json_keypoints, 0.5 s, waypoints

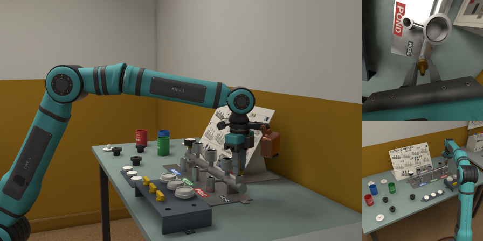R 832 -262 94, 1 0 -100, 80 60 0, 27. Camera 380 -1315 439, 24 96 -16, 97 -24 0
{"arm": {"points": [831.1, -261.0, 213.8, 813.2, -275.6, 93.7, 850.3, -247.5, 93.8]}}

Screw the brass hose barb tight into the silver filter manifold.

{"arm": {"points": [831.3, -261.0, 211.8, 814.4, -270.3, 91.7, 849.0, -252.8, 91.8]}}
